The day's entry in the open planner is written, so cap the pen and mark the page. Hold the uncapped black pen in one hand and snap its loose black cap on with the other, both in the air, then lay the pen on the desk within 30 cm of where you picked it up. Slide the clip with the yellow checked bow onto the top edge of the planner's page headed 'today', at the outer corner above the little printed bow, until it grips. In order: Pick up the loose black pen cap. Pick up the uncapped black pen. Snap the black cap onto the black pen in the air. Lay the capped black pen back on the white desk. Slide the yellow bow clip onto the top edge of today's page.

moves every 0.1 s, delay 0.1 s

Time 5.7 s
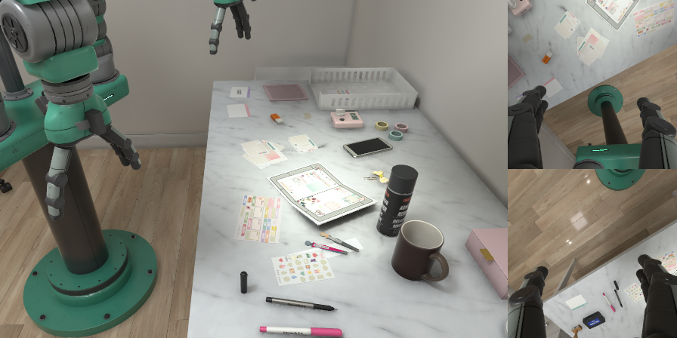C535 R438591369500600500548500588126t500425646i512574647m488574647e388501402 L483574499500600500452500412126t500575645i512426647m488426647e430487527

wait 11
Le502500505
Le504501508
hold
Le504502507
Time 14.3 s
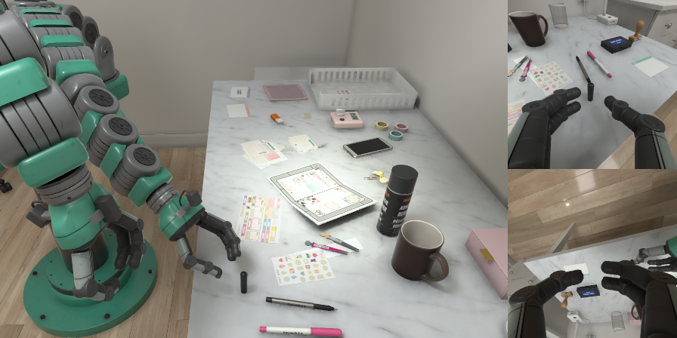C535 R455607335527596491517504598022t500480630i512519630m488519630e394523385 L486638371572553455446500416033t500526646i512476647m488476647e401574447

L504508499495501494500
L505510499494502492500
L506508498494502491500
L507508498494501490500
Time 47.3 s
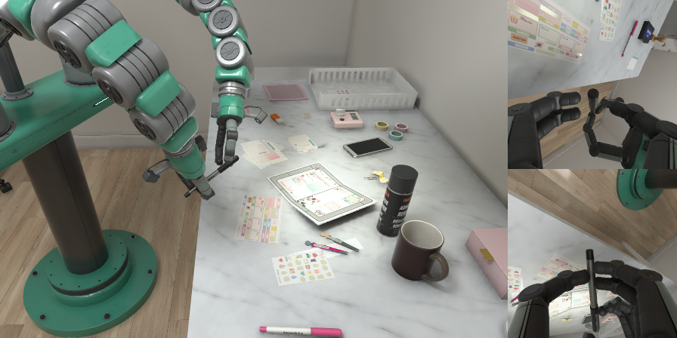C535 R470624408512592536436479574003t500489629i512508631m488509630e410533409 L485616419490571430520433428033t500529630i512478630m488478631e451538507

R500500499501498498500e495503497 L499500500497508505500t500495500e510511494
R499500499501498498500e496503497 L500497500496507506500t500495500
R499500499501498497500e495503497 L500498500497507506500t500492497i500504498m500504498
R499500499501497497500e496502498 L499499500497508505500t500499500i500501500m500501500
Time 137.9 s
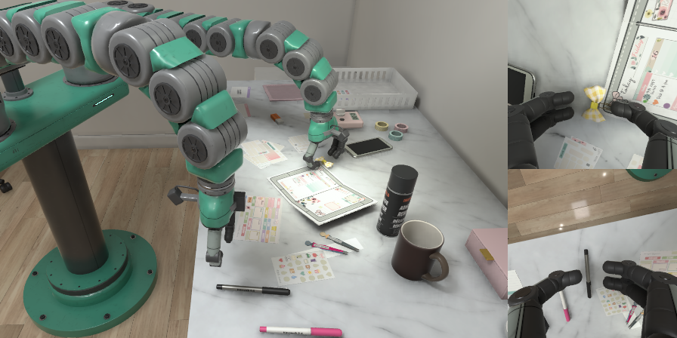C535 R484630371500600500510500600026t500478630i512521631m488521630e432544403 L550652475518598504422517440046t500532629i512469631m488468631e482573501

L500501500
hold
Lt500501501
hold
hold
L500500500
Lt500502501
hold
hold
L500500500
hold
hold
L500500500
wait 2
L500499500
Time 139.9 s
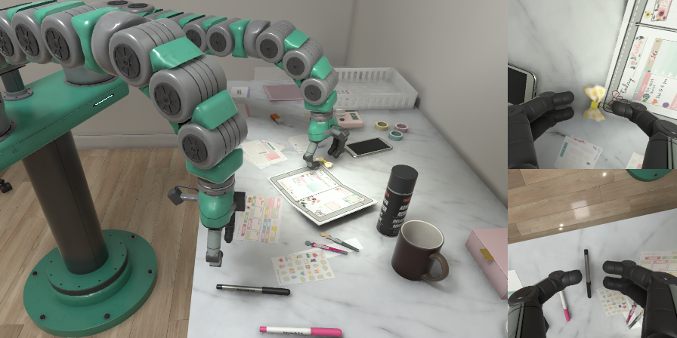C535 R484631371500600500510500600026t500478630i512521631m488521630e432544402 L550651475518598504422517440048t500533630i512469631m488468631e482573500

L500497500
L500496500
L500504500
L500513500
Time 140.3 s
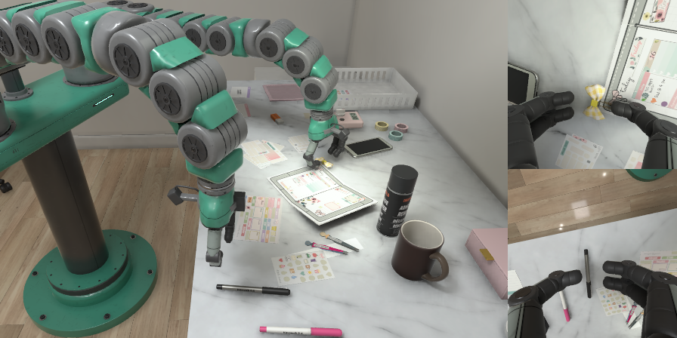C535 R484630371500600500510500600026t500478630i512521631m488521630e432544403 L550650475518598504422517440047t500533630i512469631m488468631e482572501

L500511500
hold
hold
L501492501t500502503
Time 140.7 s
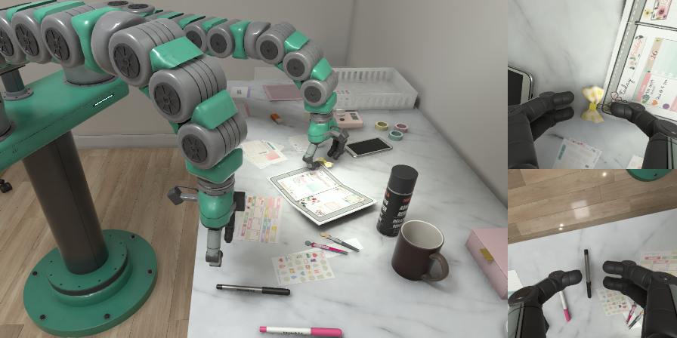C535 R484630371500600500510500600026t500478630i512521631m488521630e432544402 L550652474518598504422516440045t500531627i512469631m488468631e483574501

L501480501
L500482500
L500493500
Lt500499499
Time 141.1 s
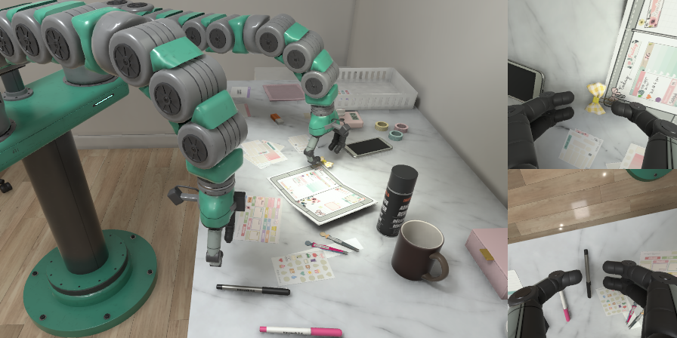C535 R484630371500600500510500600026t500478630i512521631m488521630e432544403 L550647475518598504422517440047t500533630i512469631m488468631e482570501

hold
L500498500
L498489501
L495478503
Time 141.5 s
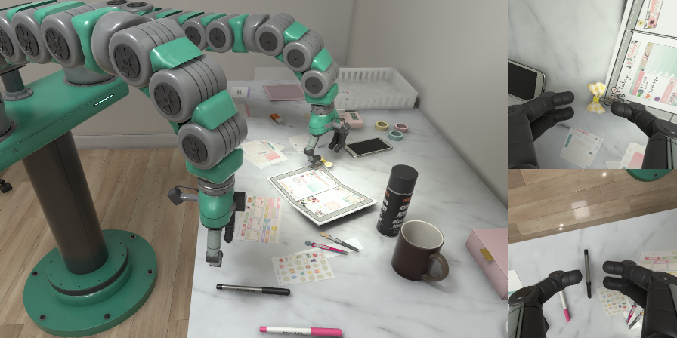C535 R484630371500600500510500600026t500478630i512521631m488521630e432544402 L550646475518598504422517440046t500532629i512469631m488468631e482570501

L491471509e494462513
L486471516e492457521
L482470521e488455524
R500500500 L480469524e484455521
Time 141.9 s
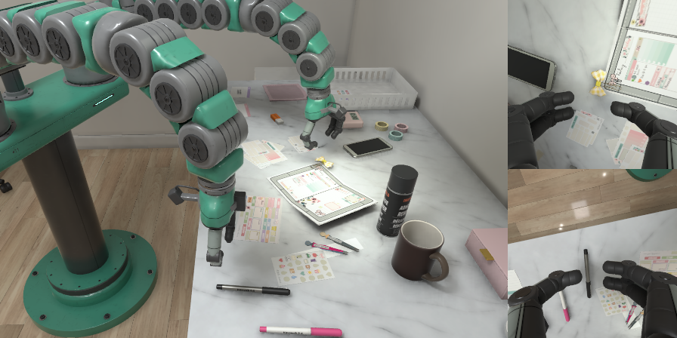C535 R485631371500600500510500600026t500478630i512521631m488521630e432544403 L546635479519598504422518440046t500532629i512469631m488468631e479554506

L481471524e483459516
R500500500 L485475519
L491484511
L495494505
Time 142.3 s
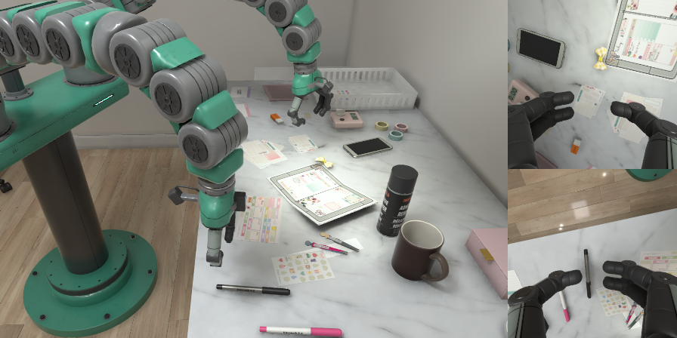C535 R484631371500600500510500600026t500478630i512521631m488521630e432544402 L538622488519598504422518440046t500532629i512469631m488468631e471534513

hold
R500500500
hold
hold
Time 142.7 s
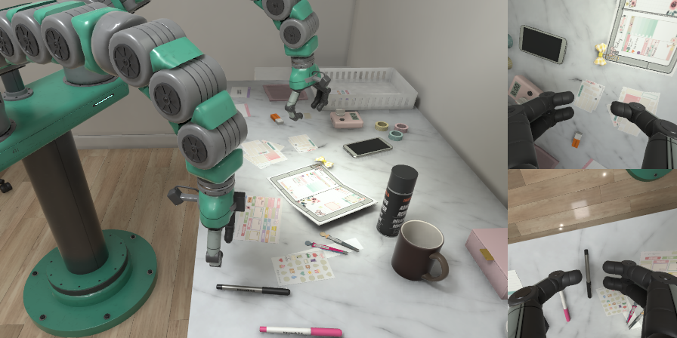C535 R484631371500600500510500600026t500478630i512521631m488521630e432544402 L537622489518598504422517440046t500532629i512469631m488468631e471534513

hold
hold
hold
hold
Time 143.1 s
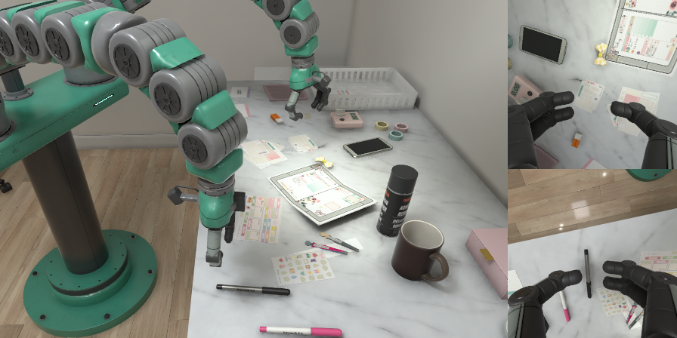C535 R484631371500600500510500600026t500478630i512521631m488521630e432544402 L537622489518598504422517440046t500532629i512469631m488468631e471534513

hold
hold
hold
hold
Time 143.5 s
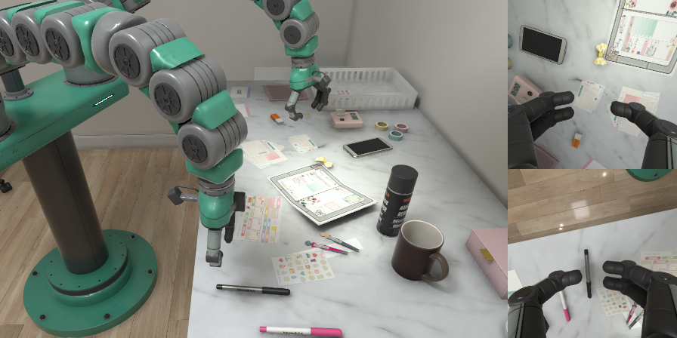C535 R484631371500600500510500600026t500478630i512521631m488521630e432544402 L537622489518598504422517440046t500532629i512469631m488468631e471534513

done
